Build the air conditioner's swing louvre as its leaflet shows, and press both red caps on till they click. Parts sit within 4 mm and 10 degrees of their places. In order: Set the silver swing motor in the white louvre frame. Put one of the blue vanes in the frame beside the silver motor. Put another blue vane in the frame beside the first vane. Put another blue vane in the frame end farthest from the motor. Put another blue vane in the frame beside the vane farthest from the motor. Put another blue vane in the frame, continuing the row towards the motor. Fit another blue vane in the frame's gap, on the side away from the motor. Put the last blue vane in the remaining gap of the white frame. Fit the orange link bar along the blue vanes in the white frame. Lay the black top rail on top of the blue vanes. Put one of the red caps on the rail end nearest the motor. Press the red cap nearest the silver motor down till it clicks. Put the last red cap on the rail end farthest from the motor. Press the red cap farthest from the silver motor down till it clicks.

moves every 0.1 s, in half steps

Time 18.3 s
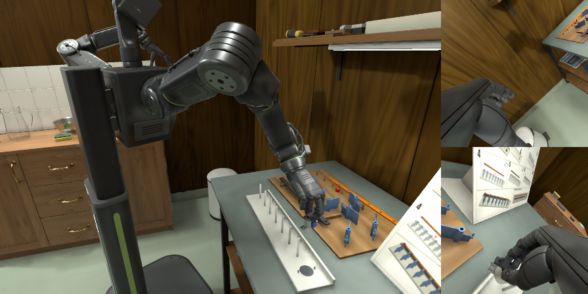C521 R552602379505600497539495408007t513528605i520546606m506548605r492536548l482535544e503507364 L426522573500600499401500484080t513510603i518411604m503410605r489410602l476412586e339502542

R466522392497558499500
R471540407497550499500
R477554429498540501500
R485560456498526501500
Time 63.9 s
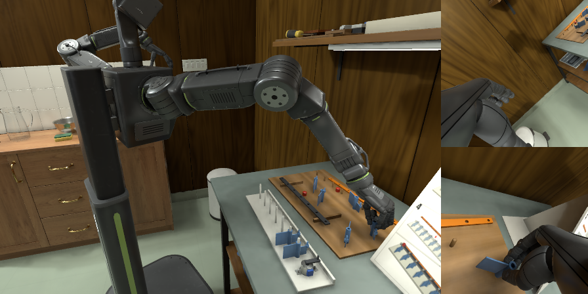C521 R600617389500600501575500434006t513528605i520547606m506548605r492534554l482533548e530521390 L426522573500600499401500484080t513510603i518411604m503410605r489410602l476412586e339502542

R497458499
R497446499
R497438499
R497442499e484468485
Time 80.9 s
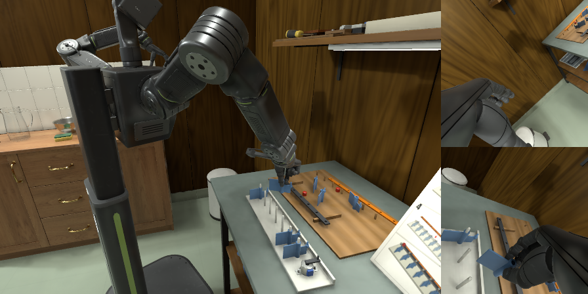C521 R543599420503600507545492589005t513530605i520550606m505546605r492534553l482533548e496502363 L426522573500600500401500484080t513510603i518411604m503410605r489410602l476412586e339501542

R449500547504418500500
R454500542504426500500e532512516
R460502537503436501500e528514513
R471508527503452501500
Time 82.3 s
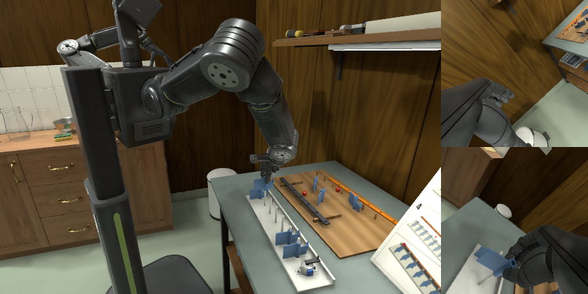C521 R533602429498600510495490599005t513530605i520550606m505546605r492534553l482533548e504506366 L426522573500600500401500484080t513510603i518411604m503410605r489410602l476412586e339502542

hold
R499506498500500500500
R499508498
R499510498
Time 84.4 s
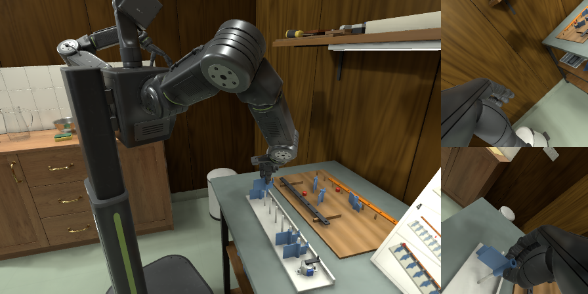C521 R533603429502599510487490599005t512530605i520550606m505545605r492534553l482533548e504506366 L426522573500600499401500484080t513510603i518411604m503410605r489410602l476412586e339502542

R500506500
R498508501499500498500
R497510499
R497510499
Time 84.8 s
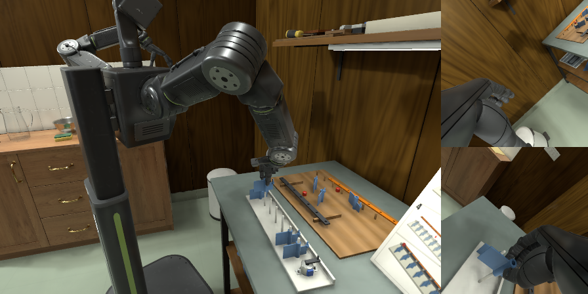C521 R533604429502599510487491599005t512530605i520550606m505545605r492534553l482533548e505507366 L426522573500600499401500484080t513510603i518411604m503410605r489410602l476412586e339502542

R499508498
hold
R500502500
hold
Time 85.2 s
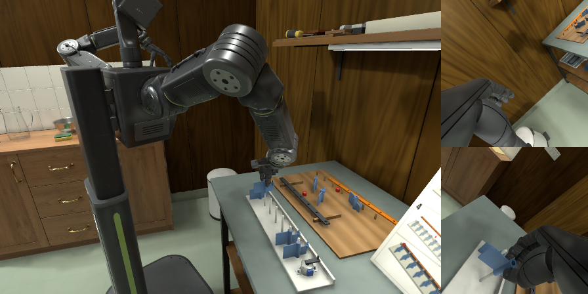C521 R533605429502599510487491599005t512530605i520550606m505545605r492534553l482533548e505508366 L426522573500600499401500484080t513510603i518411604m503410605r489410602l476412586e339502542

hold
hold
R500506500
R498514501498498501500
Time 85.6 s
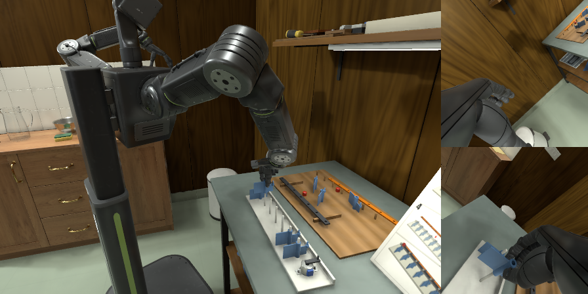C521 R533606429502600510487491599005t512530605i520550606m505545605r492534553l482533548e505508366 L426522573500600499401500484080t513510603i518411604m503410605r489410602l476412586e339502542

R498524501497498499500
R500532500496498500500
R500540500
R497542499497498499500
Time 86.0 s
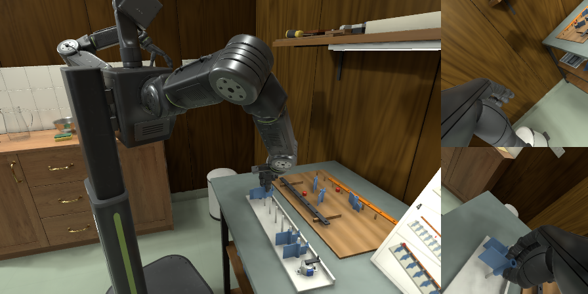C521 R533611429502600508486493599004t512530605i520550606m505545605r492534553l482533548e508512366 L426522573500600499401500484080t513510603i518411604m503410605r489410602l476412586e339502542

R497542499
R499536498
R499528498
R499520498
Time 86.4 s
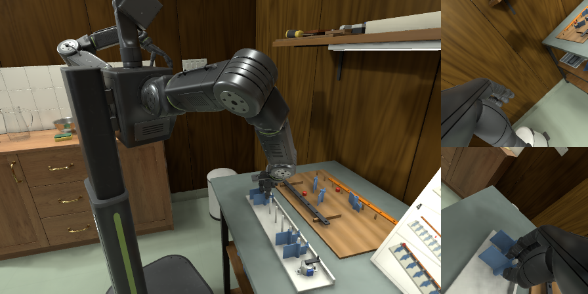C521 R533617429502600507485493599004t512531605i521550606m505545605r492534553l482533548e510518366 L426522573500600499401500484080t513510603i518411604m503410605r489410602l476412586e339502542

hold
hold
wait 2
Rt501502500i499499500m500499500
Rt501500500i500499500m500499500
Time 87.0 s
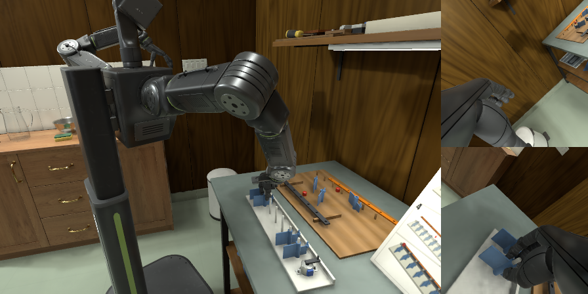C521 R533618429502600507485493599005t512531605i520551606m505545605r492534553l482533548e510519366 L426522573500600499401500484080t513510603i518411604m503410605r489410602l476412586e339502542

Rt500499500i500501500m500501500
Rt500498500i500501500m500502500
Rt500497500i500502500m500503500
Rt500497500i500503500m500503500
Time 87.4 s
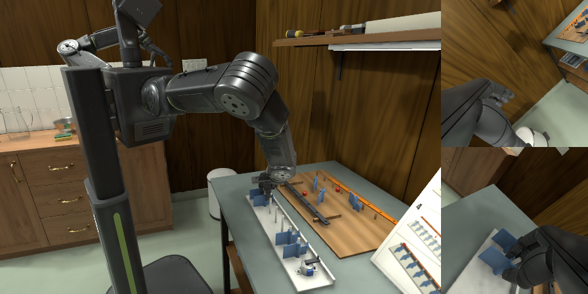C521 R533618429502600507485493599008t513529605i520552606m505547605r492534553l482533548e510519366 L426522573500600499401500484080t513510603i518411604m503410605r489410602l476412586e339502542

Rt500492500i500508500m500511500r500500501l500500501
Rt500492500i500506500m500511500
Ri499503499r500500502l500500501
R498500501l500500501
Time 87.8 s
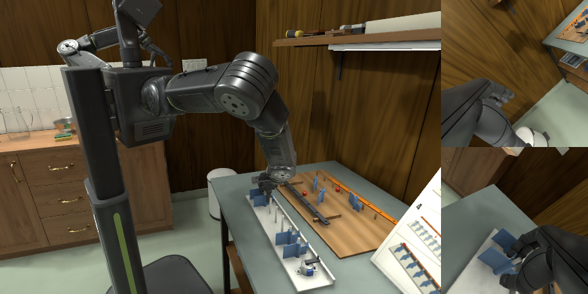C521 R533618429502600507485493599024t512522605i520559606m505557605r492534554l482533549e510519366 L426522573500600499401500484080t513510603i518411604m503410605r489410602l476412586e339502542

hold
hold
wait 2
R500478500
R502456499500502500500
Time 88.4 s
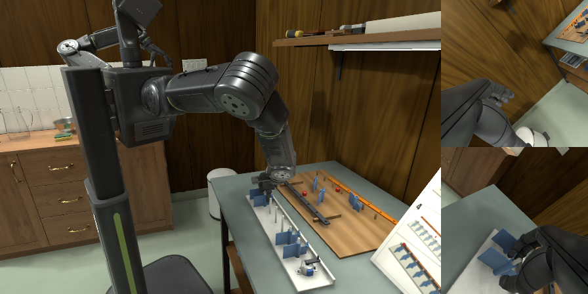C521 R533618429502600507485493599026t512520605i520558605m505559605r492534555l482533550e510519366 L426522573500600500401500484080t513510603i518411604m503410605r489410602l476412586e339502542

R513434498499510503500
R527428496498522505500
R553444495499542507500
R573468491498558510500
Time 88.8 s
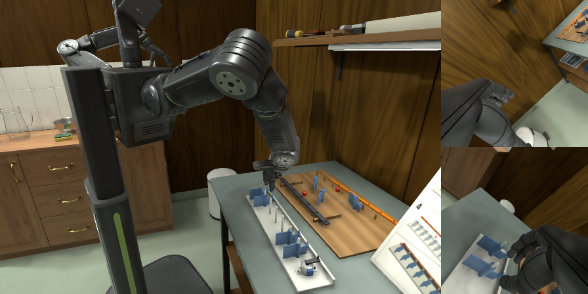C521 R536608429501600506493494600026t512520605i520558605m505559605r492534555l482533550e508509367 L426522573500600500401500484080t513510603i518411604m503410605r489410602l476412586e339502542

R588488489498568510500
R592498489501570511500
R592500489501572511500
R592500489503572510500
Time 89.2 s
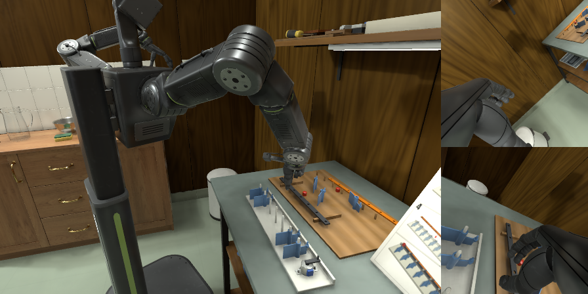C521 R552606427497600506535495593026t512520605i520558605m505559605r492534555l482533550e510508369 L426522573500600500401500484080t513510603i518411604m503410605r489410602l476412586e339502542

R593500486503574510500
R594498488503574507500
R593500486503574507500
R591500487505572506500
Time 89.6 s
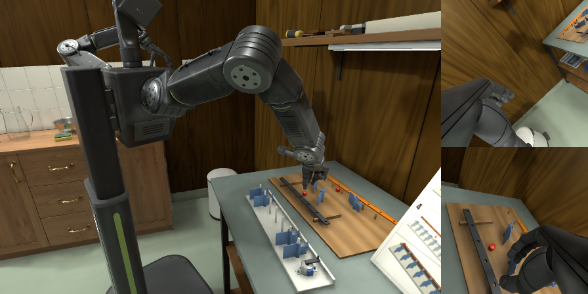C521 R567605425494599510571497571026t512520605i520558605m505559605r492534555l482533550e515508374 L426522573500600500401500484080t513510603i518411604m503410605r489410602l476412586e339502542

R591500487508572507500
R591500487510572506500
R591500487509574505500
R591498487508574503500
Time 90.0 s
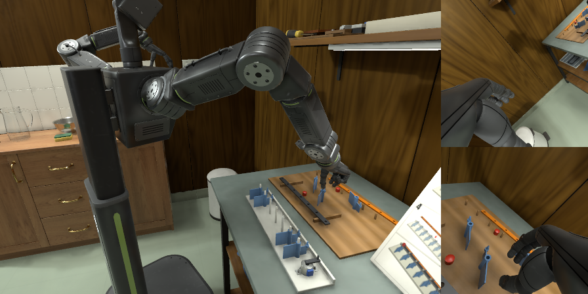C521 R581606423494598516591499541026t512520605i520558605m505559605r492534555l482533550e521508381 L426522573500600500401500484080t513510603i518411604m503410605r489410602l476412586e339502542

R590498488508572503500
R585500488510570502500
R576502488509562500500
R565506491508554498500
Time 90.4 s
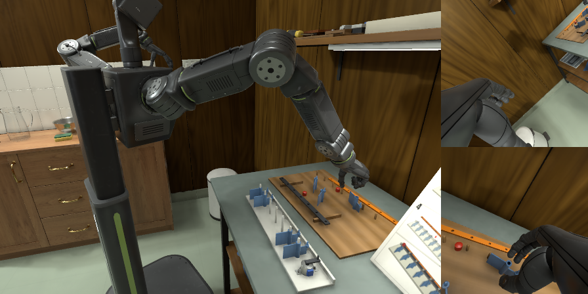C521 R598606421500597524600500497026t512520605i520558605m505559605r492534555l482533550e527509392 L426522573500600500401500484080t513510603i518411604m503410605r489410602l476412586e339502542

R541518493504536498500e525518543
R522528496502520499500
R507526497
hold
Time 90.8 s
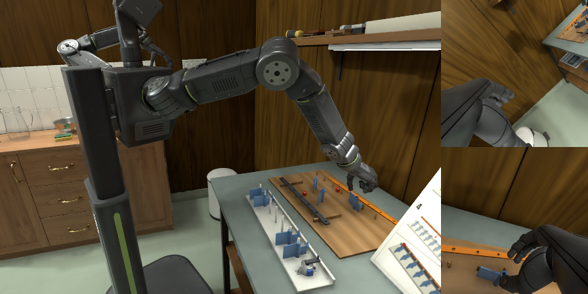C521 R604609421504597525598501481026t512520605i520558605m505559605r492534555l482533550e531512398 L426522573500600500401500484080t513510603i518411604m503410605r489410602l476412586e339502542

hold
hold
hold
R498512501502500499500
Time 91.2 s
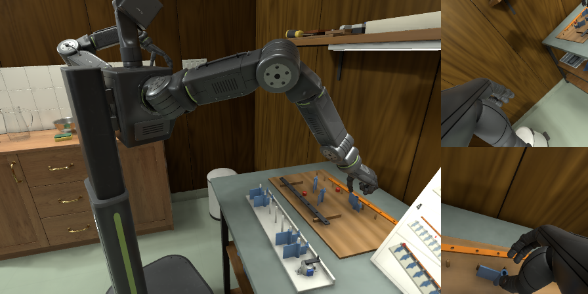C521 R604610420505597525598500481026t512520605i520558605m505559605r492534555l482533550e531513397 L426522573500600499401500484080t513510603i518411604m503410605r489410602l476412586e339502542

R497524499
R497534499
R497534499502498499500
R497526499
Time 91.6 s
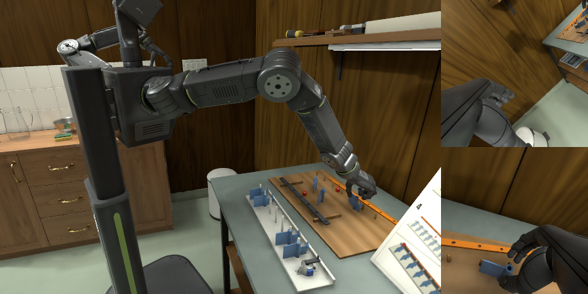C521 R604616421505596526598500481026t512520605i520558605m505559605r492534555l482533550e532518396 L426522573500600499401500484080t513510603i518411604m503410605r489410602l476412586e339502542

R497518499
hold
hold
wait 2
Rt500507500i500496500m500495500
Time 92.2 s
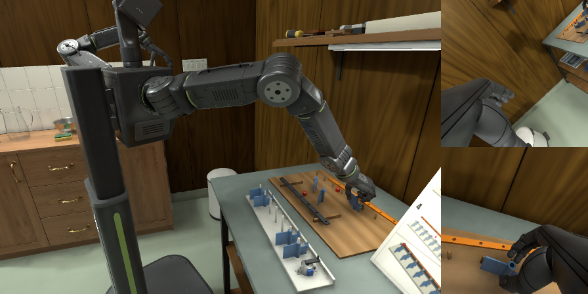C521 R604617421505596526598500481026t512520605i520558605m505559605r492534555l482533550e532520395 L426522573500600499401500484080t513510603i518411604m503410605r489410602l476412586e339502542

hold
Rt500506500i500496500m500495500
Rt500506500i500496500m500495500
Rt500505500i500496500m500495500
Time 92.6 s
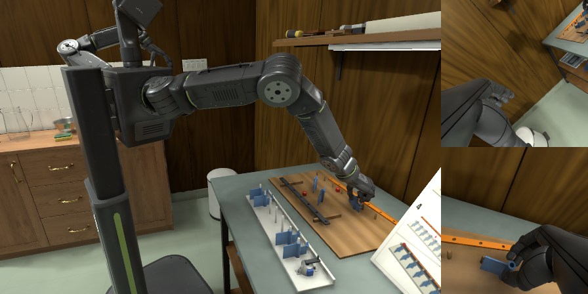C521 R604617421505596526598500481013t513527605i520554605m505553605r492534555l482533550e532520395 L426522573500600499401500484080t513510603i518411604m503410605r489410602l476412586e339502542

Rt500505500i500496500m500495500
Rt500506500i500496500m500495500
Rt500501499i500495500m500499499
Rt500504499i500499500m500498499
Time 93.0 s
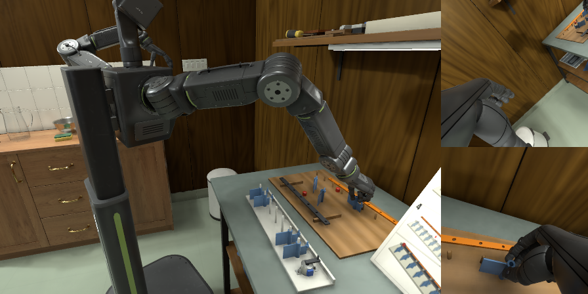C521 R604617421505596526598500481006t513530606i520550606m505549606r492534555l482533550e532520395 L426522573500600499401500484080t513510603i518411604m503410605r489410602l476412586e339502542

Rt500506498r500500499l501500499
R499496498r500500498
R499488498t501505498l500500498
R497474499i500498499m500497499
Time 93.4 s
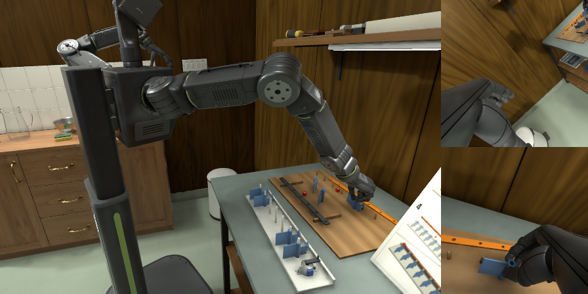C521 R604617420505596526598500481006t513532605i520551606m505549606r492534554l482533548e532520395 L426522573500600499401500484080t513510603i518411604m503410605r489410602l476412586e339502542

R498458501
R498446501
R498438501
R497440499
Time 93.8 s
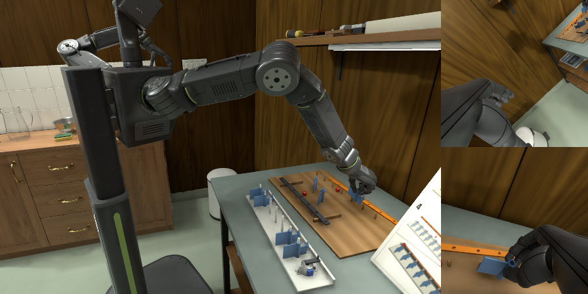C521 R604609421505596526598500481006t513532604i520550605m505549606r492534553l482533548e530513396 L426522573500600500401500484080t513510603i518411604m503410605r489410602l476412586e339502542

R497450499t500503499r500501499
R497466499
hold
hold
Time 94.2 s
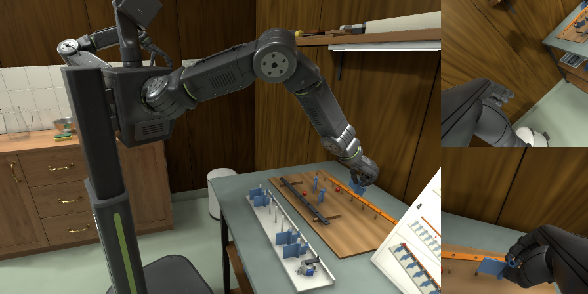C521 R603603420505596526598500481006t513531604i520550605m505549606r492535553l482533548e529507397 L426522573500600499401500484080t513510603i518411604m503410605r489410602l476412586e339502542

hold
R499498498
hold
R496496500
R482488500500496500500
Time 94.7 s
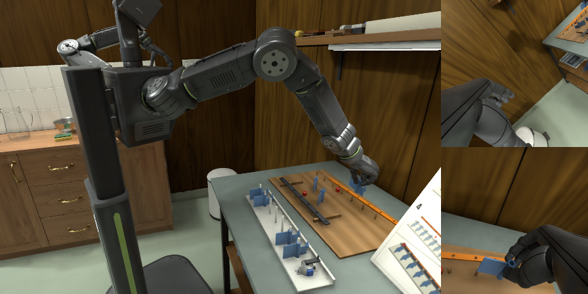C521 R603602420505596526598500481006t513531604i520550605m505549606r492535552l482533548e529507398 L426522573500600499401500484080t513510603i518411604m503410605r489410602l476412586e339502542

R465480497499490498500
R442478495499474498500
R424482494499460498500
R412488496499444498500
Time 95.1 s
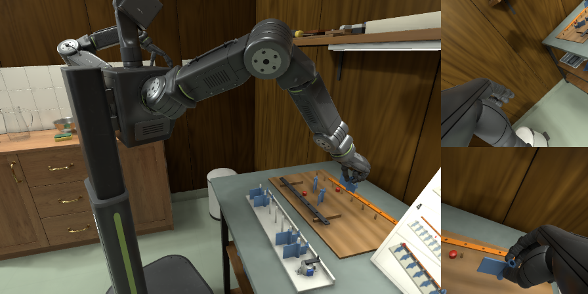C521 R594599420502597526600499497006t513531604i520550605m505549606r492535552l482533548e524504389 L426522573500600499401500484080t513510603i518411604m503410605r489410602l476412586e339502542

R405494497498436496500
R401500497498430496500
R399502498498428496500
R397502498498428496500
